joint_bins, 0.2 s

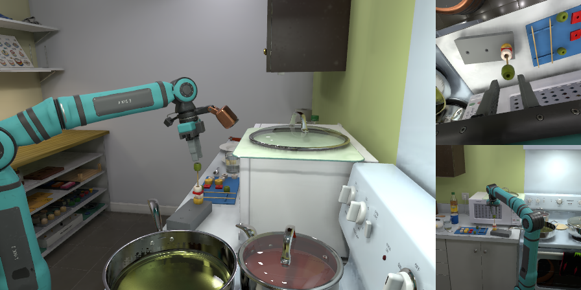R joints -31 -9 92 -9 89 42, 521 242 210, 20 -5 -98, 20 98 -1, 33. Base. Camera 642 -783 491, -5 97 -23, 100 5 -2

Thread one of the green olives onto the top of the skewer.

135 133 122 144 143 116 76 128 128 128
